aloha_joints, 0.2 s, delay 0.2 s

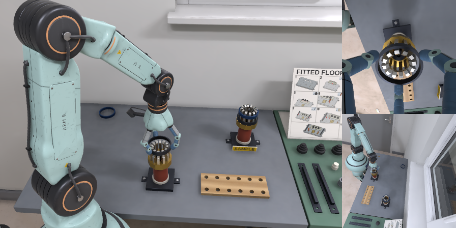R joints 39 2 131 5 43 -3, 260 -206 1051, 1 0 -100, 77 -64 0, 76, tips 0 -46 146, 40 23 146, -40 23 146. Torso joints 314. Base. Camera -472 -295 1755, 78 5 -62, 6 -100 -1
[0.679, 0.038, 2.293, 0.086, 0.745, -0.047, 0.53, 0.000, -0.046, 0.146, 0.040, 0.023, 0.146, -0.040, 0.023, 0.146, 0.314, 0.000, 0.000, 0.000]

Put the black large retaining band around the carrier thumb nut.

[0.678, 0.048, 2.302, 0.088, 0.726, -0.048, 0.43, 0.000, -0.030, 0.143, 0.019, 0.010, 0.141, -0.019, 0.010, 0.141, 0.314, 0.000, 0.000, 0.000]
